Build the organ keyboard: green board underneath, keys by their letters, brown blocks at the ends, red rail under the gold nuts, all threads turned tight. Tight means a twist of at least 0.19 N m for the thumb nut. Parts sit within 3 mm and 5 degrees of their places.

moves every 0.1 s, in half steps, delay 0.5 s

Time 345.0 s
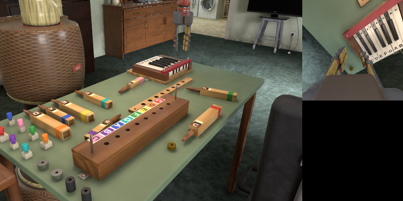C527 R537589595500600500415500447053e458451574

R483506567500392500500
R481512566500394500500
R484516565500396500500
R485520561500402500500
R487526553500414500500
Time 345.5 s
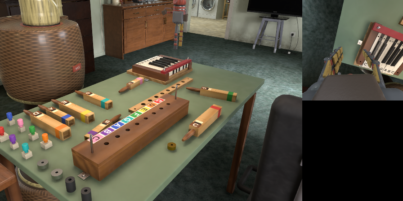C527 R533590612500600500493500400071e457453583

R490526535503442499500
R494524519503468499500
R496512505501488498500
R496502500500496500500
hold
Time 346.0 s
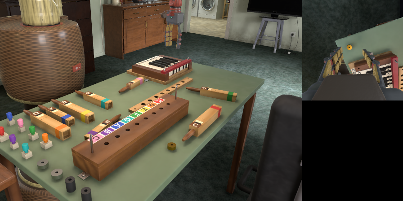C527 R529596628500600499572500430071e456458592

hold
hold
R494500493500500500462
R491504490
R488512486
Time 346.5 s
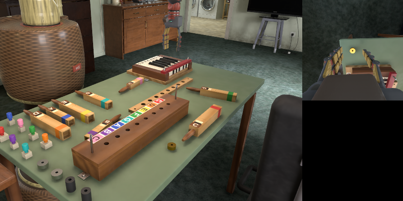C527 R529599630500600500581500442071e457461594

R488520488
R490528492
R495532496
R498532499
R498532499
R498526499
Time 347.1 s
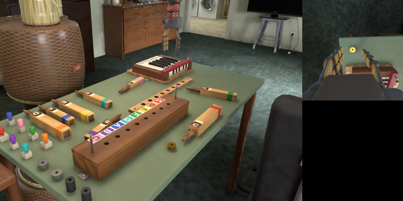C527 R527602628500600500581500442059e457461593

R496520498
R498506499
hold
hold
R498496499501500498484
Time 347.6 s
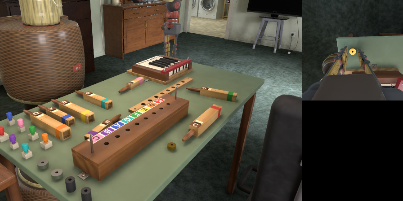C527 R527611628499600500581500442033e460467594

hold
hold
hold
hold
hold
R496496498
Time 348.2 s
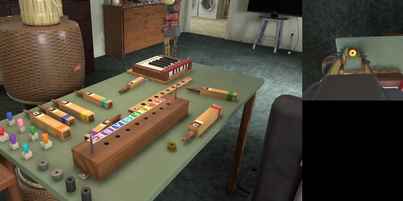C527 R527613628500600500581500442033e460468594

hold
R496496498500500500492
hold
hold
hold
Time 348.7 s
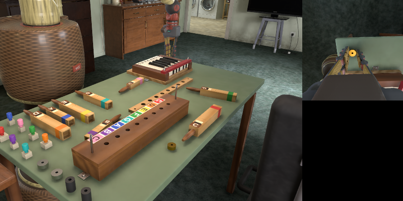C527 R527613628500600500581500442024e460468594

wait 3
R498484499
R498466499
R499436497
R500414489
R515410459499494502500
R531422424499486502500
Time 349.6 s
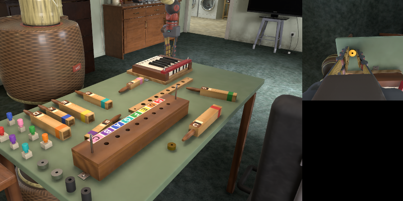C527 R527613628500600500581500442023e460468594

R546446396499480502500
R552462385500480500500
R552478381498480499500
R550484384498480499500
R544492395498480499500
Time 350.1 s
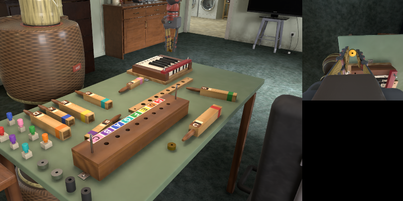C527 R529596623500600500583500444023e457456588

R539498410498482499500
R527504435498488499500
R514506460498494499500
R505500483
R500496494
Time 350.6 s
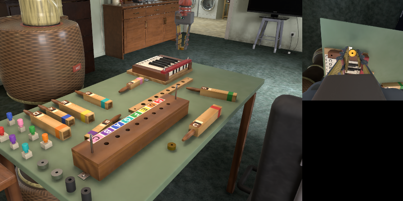C527 R543590595499600501592501460023e462455572

hold
hold
R495498496
R493498491
R489502485
